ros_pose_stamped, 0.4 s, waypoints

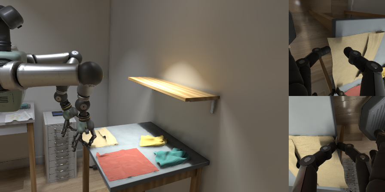R 431 -105 25, 13 5 -99, -99 -1 -13, 0, tips 0 -10 146, 23 78 145, 0 7 148, -23 78 145. L 406 110 40, 43 0 -90, 90 1 43, 26, tips 0 23 145, 23 -100 132, 0 -20 146, -23 -100 131. Base. Camera 243 -1187 560, 42 88 -22, 91 -42 7
right_pose: {position: {x: 0.4312, y: -0.1051, z: 0.0248}, orientation: {x: -0.711, y: 0.700, z: -0.029, w: 0.064}}
right_gripper: {position: 0.0000}
right_thumb: {thumb_x: 0.0000, thumb_y: -0.0095, thumb_z: 0.1456}
right_index: {index_x: 0.0230, index_y: 0.0775, index_z: 0.1454}
right_middle: {middle_x: 0.0000, middle_y: 0.0070, middle_z: 0.1480}
right_ring: {ring_x: -0.0230, ring_y: 0.0775, ring_z: 0.1448}
left_pose: {position: {x: 0.4065, y: 0.1095, z: 0.0399}, orientation: {x: 0.685, y: 0.695, z: 0.155, w: 0.155}}
left_gripper: {position: 0.0257}
left_thumb: {thumb_x: 0.0000, thumb_y: 0.0232, thumb_z: 0.1448}
left_index: {index_x: 0.0230, index_y: -0.0996, index_z: 0.1318}
left_middle: {middle_x: 0.0000, middle_y: -0.0202, middle_z: 0.1461}
left_ring: {ring_x: -0.0230, ring_y: -0.1001, ring_z: 0.1314}
base: {forward: 0.0000, left: 0.0000, turn_left: 0.000}

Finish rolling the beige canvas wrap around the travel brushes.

right_pose: {position: {x: 0.4311, y: -0.1052, z: 0.0249}, orientation: {x: -0.711, y: 0.700, z: -0.029, w: 0.064}}
right_thumb: {thumb_x: 0.0000, thumb_y: 0.0186, thumb_z: 0.1291}
right_index: {index_x: 0.0230, index_y: 0.0774, index_z: 0.1455}
right_middle: {middle_x: 0.0000, middle_y: -0.0332, middle_z: 0.1182}
right_ring: {ring_x: -0.0230, ring_y: 0.0783, ring_z: 0.1445}
left_pose: {position: {x: 0.3996, y: 0.1078, z: 0.0228}, orientation: {x: 0.677, y: 0.689, z: 0.182, w: 0.184}}
left_gripper: {position: 0.0174}
left_thumb: {thumb_x: 0.0000, thumb_y: 0.0206, thumb_z: 0.1446}
left_index: {index_x: 0.0230, index_y: -0.1030, index_z: 0.1284}
left_middle: {middle_x: 0.0000, middle_y: -0.0194, middle_z: 0.1459}
left_ring: {ring_x: -0.0230, ring_y: -0.1017, ring_z: 0.1296}
base: {forward: -0.0003, left: 0.0000, turn_left: 0.000}
